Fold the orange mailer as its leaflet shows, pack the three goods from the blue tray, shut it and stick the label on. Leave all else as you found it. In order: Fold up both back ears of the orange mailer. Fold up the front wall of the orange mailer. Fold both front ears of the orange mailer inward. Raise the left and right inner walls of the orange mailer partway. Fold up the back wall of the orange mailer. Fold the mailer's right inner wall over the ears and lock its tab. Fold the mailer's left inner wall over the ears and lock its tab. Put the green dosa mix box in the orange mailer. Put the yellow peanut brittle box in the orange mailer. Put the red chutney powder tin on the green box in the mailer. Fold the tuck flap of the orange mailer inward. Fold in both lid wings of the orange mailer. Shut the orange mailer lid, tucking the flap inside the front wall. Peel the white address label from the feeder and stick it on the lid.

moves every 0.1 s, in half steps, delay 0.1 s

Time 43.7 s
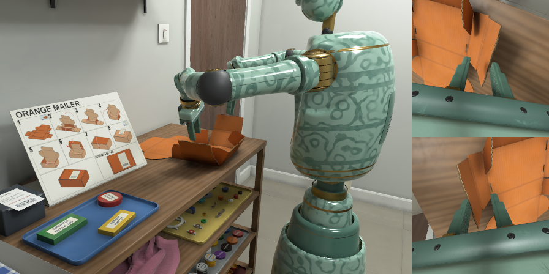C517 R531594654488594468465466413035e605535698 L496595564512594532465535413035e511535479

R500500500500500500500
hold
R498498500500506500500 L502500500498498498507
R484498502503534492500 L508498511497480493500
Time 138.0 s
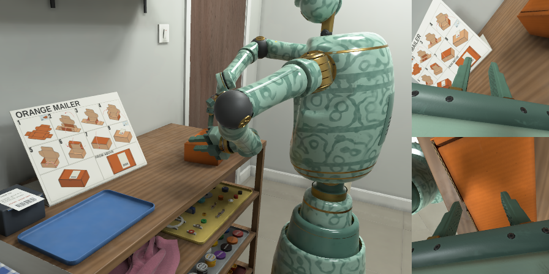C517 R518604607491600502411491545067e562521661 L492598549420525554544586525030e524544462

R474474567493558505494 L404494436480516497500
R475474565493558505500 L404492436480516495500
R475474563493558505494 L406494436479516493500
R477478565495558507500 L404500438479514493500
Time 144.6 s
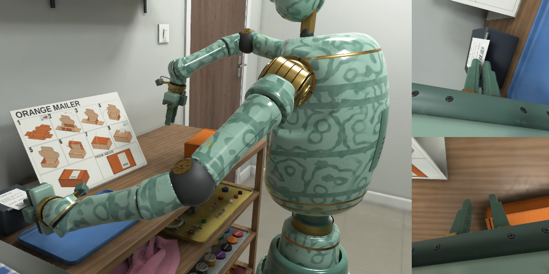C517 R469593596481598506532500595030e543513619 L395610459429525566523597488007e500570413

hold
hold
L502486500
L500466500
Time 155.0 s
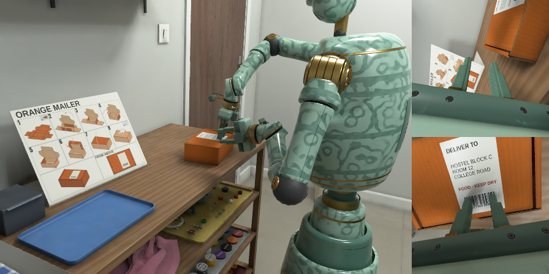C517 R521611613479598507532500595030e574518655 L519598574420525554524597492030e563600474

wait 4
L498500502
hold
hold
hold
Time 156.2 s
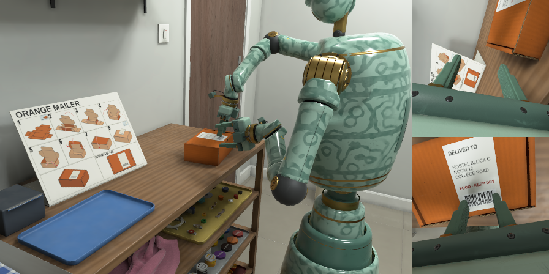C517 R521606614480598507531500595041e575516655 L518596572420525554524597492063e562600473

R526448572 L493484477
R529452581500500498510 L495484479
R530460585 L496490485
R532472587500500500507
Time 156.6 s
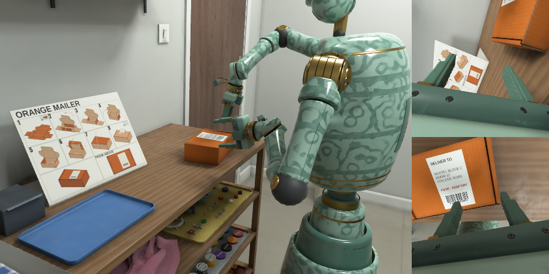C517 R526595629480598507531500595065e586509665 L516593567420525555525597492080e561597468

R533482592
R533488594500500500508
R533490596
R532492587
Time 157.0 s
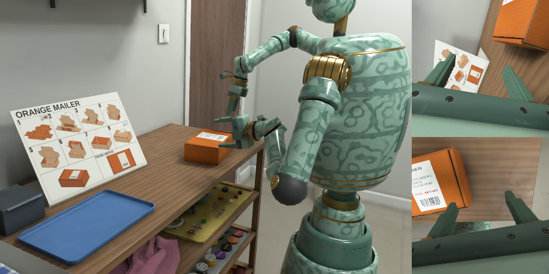C517 R533592648480598506531500595080e601510676 L516593567420525554525597492080e561597468

R520496555
R509498521
hold
hold
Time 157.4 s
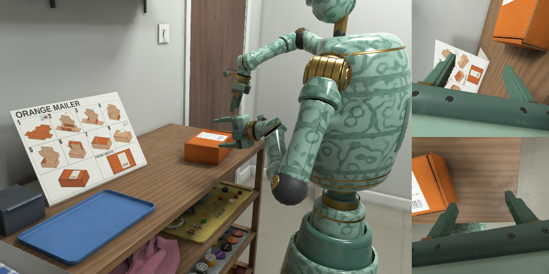C517 R536591658480598506531500595080e611512680 L516593567420525554524597492080e561597468

hold
hold
hold
hold
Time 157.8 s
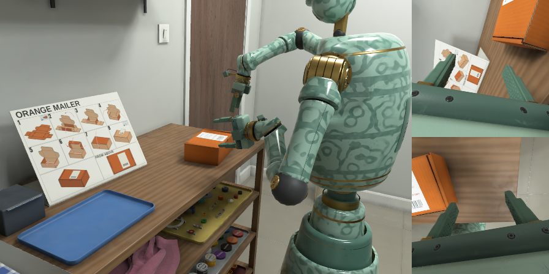C517 R536591658480598507531500595080e610511680 L516593567420525554524597492080e561597468

hold
hold
hold
hold
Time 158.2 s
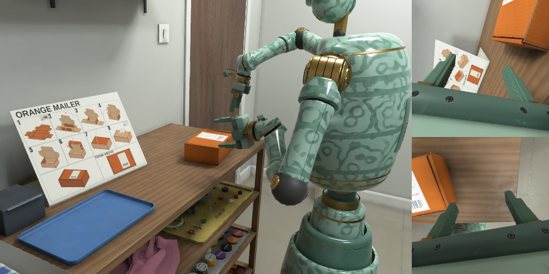C517 R536591658480598507531500595080e610511680 L516593567420525554525597492080e561597468

hold
hold
hold
hold
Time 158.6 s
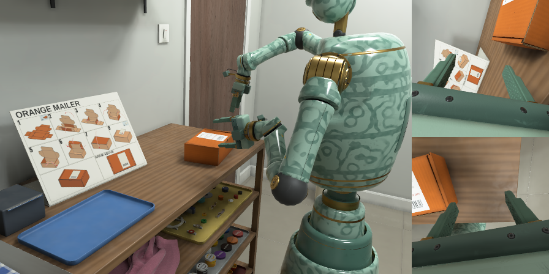C517 R536591658480598507531500595080e610511680 L516593567420525554525597492080e561597468

done
